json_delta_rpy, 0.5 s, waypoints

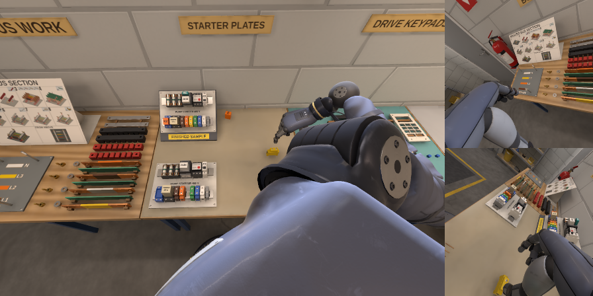R 206 -478 192, 0 1 -100, 67 75 0, 42, tips 16 8 124, 15 85 126, 6 43 74, -10 40 66, -21 39 59. L 494 359 431, 0 0 -100, -100 0 0, 96, tips 15 12 123, 21 -106 124, 4 -106 125, -13 -107 122, -28 -104 102. Base. Head -44 57. Camera 100 -48 728, 39 -37 -84, -69 -72 0

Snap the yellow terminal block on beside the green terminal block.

{"right": {"position": {"x": 38.4, "y": -35.4, "z": -121.9}, "rotation": {"roll": -0.7, "pitch": 0.0, "yaw": 0.0}, "grip": 0.44, "thumb": {"thumb_x": 0.1, "thumb_y": 0.3, "thumb_z": 0.9}, "index": {"index_x": 0.0, "index_y": 0.2, "index_z": 0.0}, "middle": {"middle_x": 0.5, "middle_y": -0.3, "middle_z": -0.1}, "ring": {"ring_x": 0.0, "ring_y": -0.1, "ring_z": -0.7}, "little": {"little_x": 0.6, "little_y": 0.1, "little_z": -0.4}}, "left": {"position": {"x": 0.5, "y": -0.4, "z": 0.0}}}
